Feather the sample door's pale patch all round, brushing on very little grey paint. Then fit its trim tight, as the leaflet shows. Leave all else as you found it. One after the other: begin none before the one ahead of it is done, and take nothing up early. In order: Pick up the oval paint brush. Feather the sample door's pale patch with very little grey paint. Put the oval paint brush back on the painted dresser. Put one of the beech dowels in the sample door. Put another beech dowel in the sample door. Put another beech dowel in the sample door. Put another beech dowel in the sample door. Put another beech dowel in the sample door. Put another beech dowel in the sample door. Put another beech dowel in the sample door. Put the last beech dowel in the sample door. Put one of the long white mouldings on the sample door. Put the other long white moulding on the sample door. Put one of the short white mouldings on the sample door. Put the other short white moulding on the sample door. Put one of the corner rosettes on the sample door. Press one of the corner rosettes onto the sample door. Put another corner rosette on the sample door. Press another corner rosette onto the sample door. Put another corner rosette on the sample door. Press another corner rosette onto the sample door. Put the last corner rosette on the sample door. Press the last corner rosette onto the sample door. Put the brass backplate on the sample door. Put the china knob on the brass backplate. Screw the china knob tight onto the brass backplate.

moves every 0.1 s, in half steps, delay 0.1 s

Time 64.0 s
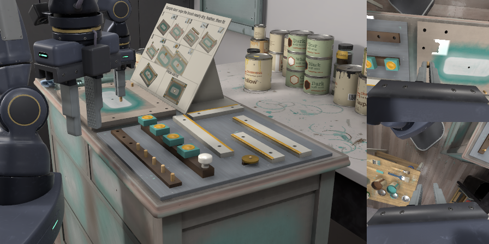C521 R463569417500600500562500578027e389517394 L454606584501600499455501589006e396516545

L476500606
L475498609
L477498608
L477500608
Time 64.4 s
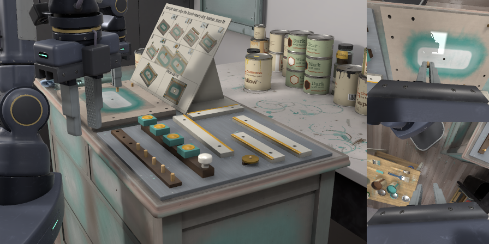C521 R463569417500600500562500578027e389517394 L449606607500600499455501589006e408517550

L475500609
L474500608
L476498606e553540560
L477498608
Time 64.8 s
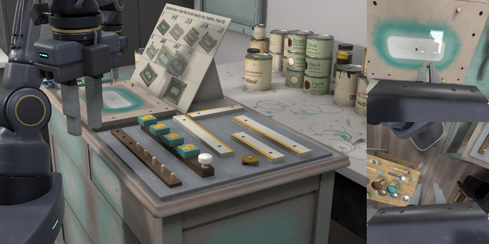C521 R463569417500600500562500578027e389517394 L444606630500600499455501589006e422524562

L476500604
L478506592
L483512572
L488518545
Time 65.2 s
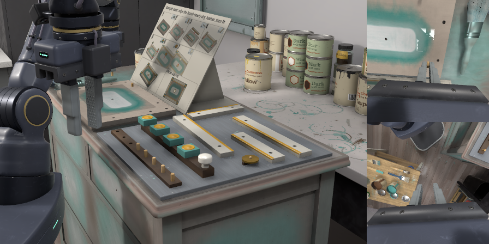C521 R463569417500600500562500578027e389517394 L440607651500600499455501589006e428536576

L494522519
L498514504
hold
L499498498501500502500
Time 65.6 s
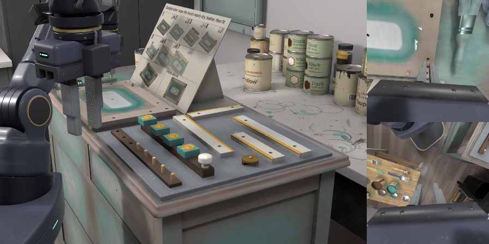C521 R463569417500600500562500578027e389517394 L439611655501600500455501589006e429538579

hold
hold
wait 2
L498496497
L496496495
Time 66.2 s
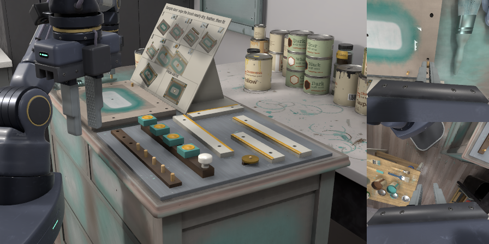C521 R463569417500600500562500578027e389517394 L439611655500600500455500589006e429538579

hold
hold
hold
L496512498
L496524498
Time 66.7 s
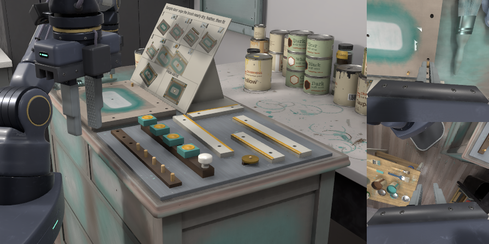C521 R463569417500600500562500578027e389517394 L439611655500600500455500589006e429538579

L496524498
L497516500
L499514498
L499514498
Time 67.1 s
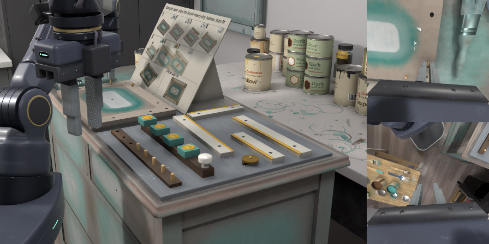C521 R463569417500600500562500578027e389517394 L438616655500600500455500589006e429539579

L498516497
L499516498
L498508497
hold
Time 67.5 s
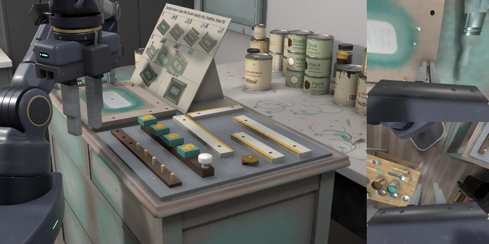C521 R463569417500600500562500578027e389517394 L438619655500600500455500589006e429540580

hold
L499502498499498498514
hold
L499502498500500500500
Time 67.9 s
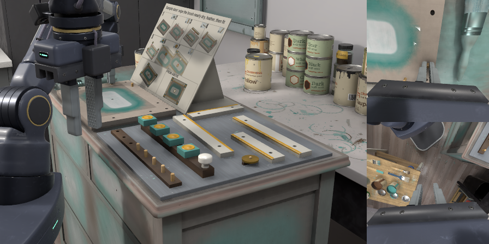C521 R463569417500600500562500578027e389517394 L438619655501600500455500589006e429540580

hold
hold
hold
L498492497
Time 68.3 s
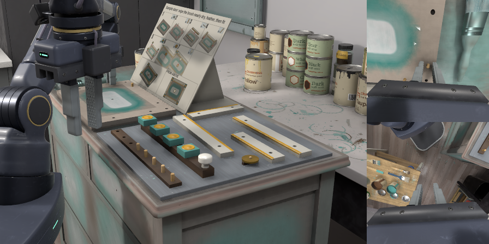C521 R463569417500600500562500578027e389517394 L438619655500600500455500589020e429540580

L498474497
L500454490
L506446464
L512452432
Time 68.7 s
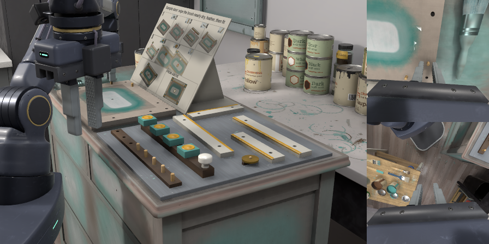C521 R463569417500600500562500578027e389517394 L439613654500600500455500589020e428536576

L519472407
L523488392500500500504
L522498390
L522500390
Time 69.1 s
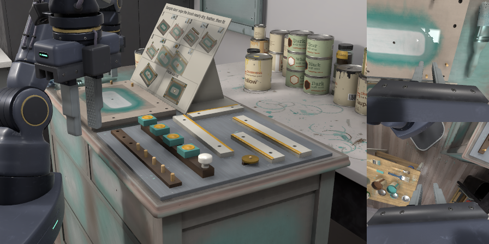C521 R463569417500600500562501578027e389517394 L443608634500600501455499589020e421523561

L522498388
L524498389
L524498386
L525498388
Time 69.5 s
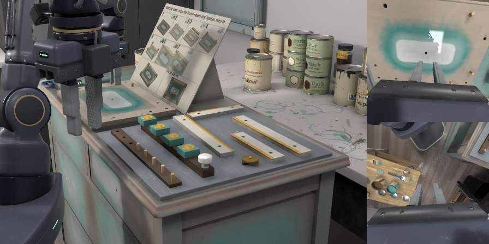C521 R463569417500600500562501578027e389517394 L449609611500600501455499589024e407517550

L524498389
L524498389
L525500388
L525500388
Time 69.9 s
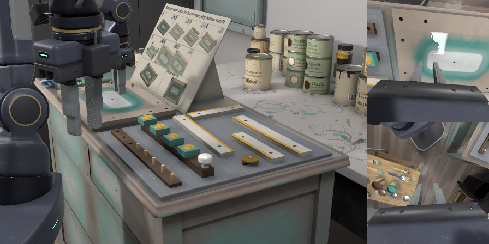C521 R463569417500600500562500578027e389517394 L454608587500600501455499589024e396516545

L525498391
L525498388
L524500389
L524500389
